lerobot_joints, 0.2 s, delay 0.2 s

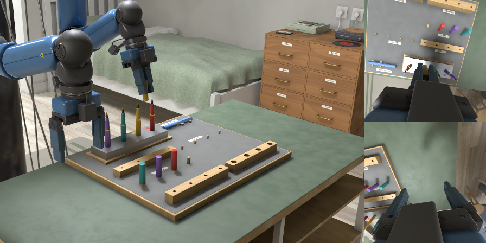R joints -5 30 78 -1 -108 4, 611 -187 1014, 0 0 -100, 0 -100 0, 94. L joints -2 -11 130 0 -101 2, 422 192 1024, 31 0 -95, 0 -100 0, 16. Torso joints 811. Base. Camera 1453 -784 1474, -63 69 -36, 73 68 3
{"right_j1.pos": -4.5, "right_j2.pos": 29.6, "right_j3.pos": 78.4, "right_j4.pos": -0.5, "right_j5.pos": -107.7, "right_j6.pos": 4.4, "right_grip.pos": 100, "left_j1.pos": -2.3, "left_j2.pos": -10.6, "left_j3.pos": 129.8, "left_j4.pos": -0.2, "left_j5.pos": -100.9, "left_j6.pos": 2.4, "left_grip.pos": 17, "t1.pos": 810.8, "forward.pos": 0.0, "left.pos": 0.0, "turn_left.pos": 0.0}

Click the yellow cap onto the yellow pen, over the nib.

{"right_j1.pos": -4.5, "right_j2.pos": 29.7, "right_j3.pos": 78.1, "right_j4.pos": -0.5, "right_j5.pos": -107.6, "right_j6.pos": 4.4, "right_grip.pos": 100, "left_j1.pos": -3.3, "left_j2.pos": -16.9, "left_j3.pos": 132.7, "left_j4.pos": -0.7, "left_j5.pos": -97.1, "left_j6.pos": 3.3, "left_grip.pos": 0, "t1.pos": 810.9, "forward.pos": 0.0, "left.pos": 0.0, "turn_left.pos": 0.0}
